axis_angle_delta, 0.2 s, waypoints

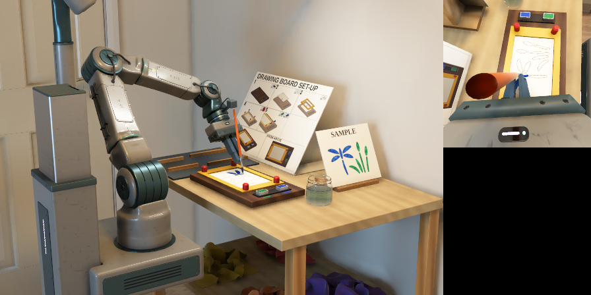R 437 126 70, 15 -57 -81, -97 -25 0, 6. Base. Camera -645 -1563 631, 50 83 -25, 85 -52 -1

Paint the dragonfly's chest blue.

position: -1.6 -0.3 -0.1; rotation: 0.67 -0.49 0.56 0.6; gripper: 0.0
base: 0.0 0.0 0.0
